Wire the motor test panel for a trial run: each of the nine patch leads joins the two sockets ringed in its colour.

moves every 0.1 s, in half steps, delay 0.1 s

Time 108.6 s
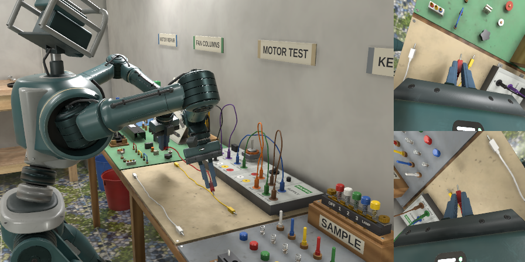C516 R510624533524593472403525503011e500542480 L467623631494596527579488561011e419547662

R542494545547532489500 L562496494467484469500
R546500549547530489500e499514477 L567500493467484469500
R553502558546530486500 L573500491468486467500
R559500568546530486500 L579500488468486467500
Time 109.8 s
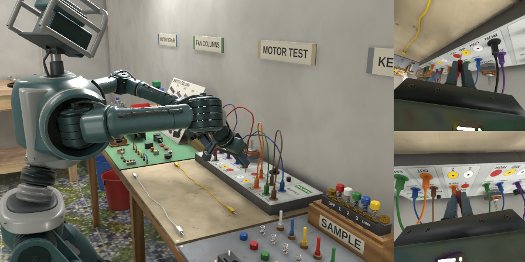C516 R541624581555574538441503581011e503558487 L518623611560575471546498589011e421563663

R535514550509506496500 L549514467
R530516534 L538516479
R522512523 L526512489498500499500
R514508512 L514510494
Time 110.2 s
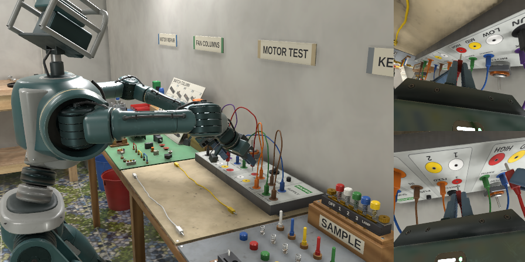C516 R548627590558571540444499583011e503564497 L528626605563571469544500590011e429568657

R508506506 L508506498
hold
hold
R500500500
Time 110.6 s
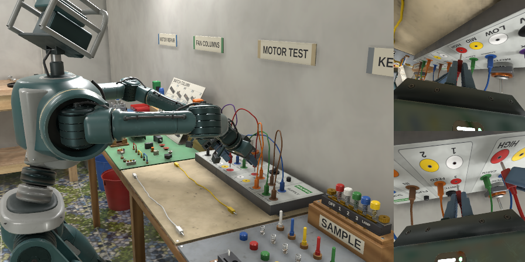C516 R550628592558571540444499583011e503565500 L530627604563571468544501590011e431569656

hold
hold
hold
R501504498 L500504500
R502508496 L499508497
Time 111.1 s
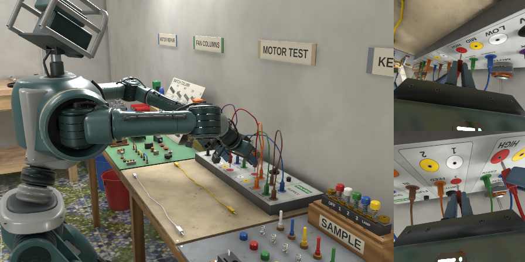C516 R550628591558571540444499583011e503566500 L529627604563571468544501590011e431570656

R502512496 L499512497
R501512498 L498512499
R500510500 L499512502
R499512502 L500512500
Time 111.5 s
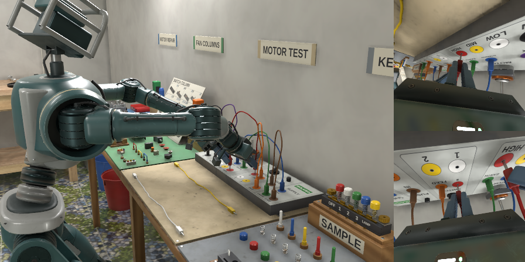C516 R550630591558571540444500583011e503567499 L529629604563571468544501590011e431571656

R500518500 L500518500
R500524500 L500524500
R500532500e498510508 L500530500
R500534500 L500532500
